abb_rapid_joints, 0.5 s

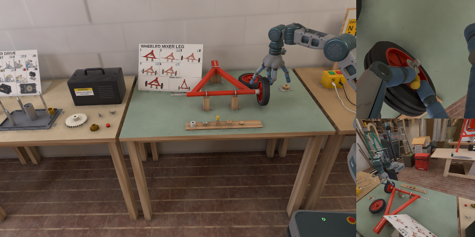R joints 84 -38 42 56 -2 82 -138, 421 -514 163, 0 1 -100, -7 100 0, 8, tips 0 -13 157, 97 0 156, 0 14 157, -97 0 156. Torso joints 565. Base. Camera 756 777 875, 11 -79 -60, -99 -9 -6
MoveAbsJ [83.8,-37.9,41.6,56.4,-1.9,82.1,-137.9], vmax, fine, tool0;
g_MoveTo 7.9;
Set_thumb [0.0,-13.2,156.9];
Set_index [96.8,0.0,156.0];
Set_middle [0.0,13.7,156.7];
Set_ring [-97.2,0.0,155.9];
Set_torso [565.0];
Set_base [0.0,0.0,0.0];

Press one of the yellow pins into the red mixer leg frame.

MoveAbsJ [84.5,-38.8,41.9,58.0,-1.5,80.2,-138.2], vmax, fine, tool0;
g_MoveTo 0.0;
Set_thumb [0.0,-3.3,151.9];
Set_index [97.1,0.0,155.7];
Set_middle [0.0,-2.3,147.7];
Set_ring [-96.9,0.0,155.8];
